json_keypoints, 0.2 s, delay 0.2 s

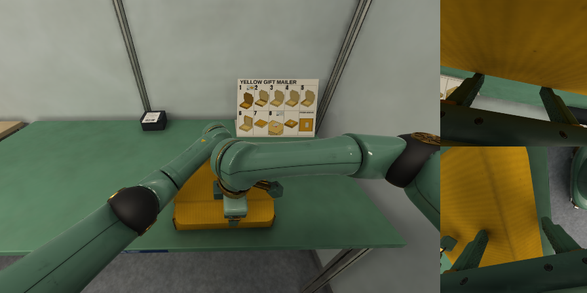R 443 -30 125, 25 0 -97, -97 -4 -25, 86. L 729 14 71, 62 2 -79, -3 100 0, 88. Base. Head 0 38. Camera 177 0 528, 79 0 -61, 0 -100 0
{"right": {"points": [413.0, -29.9, 241.1, 494.3, -28.2, 138.3, 392.3, -32.0, 111.7]}, "left": {"points": [655.2, 11.3, 165.3, 727.5, 67.8, 70.8, 731.1, -40.6, 71.0]}, "base": [0.0, 0.0, 0.000], "head": [0.000, 0.658]}

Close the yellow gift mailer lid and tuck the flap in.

{"right": {"points": [425.3, -29.1, 245.7, 497.5, -27.7, 138.7, 404.7, -31.2, 118.3]}, "left": {"points": [655.1, 11.4, 162.9, 726.9, 68.3, 68.3, 730.4, -40.1, 67.9]}, "base": [0.2, 0.1, 0.000]}
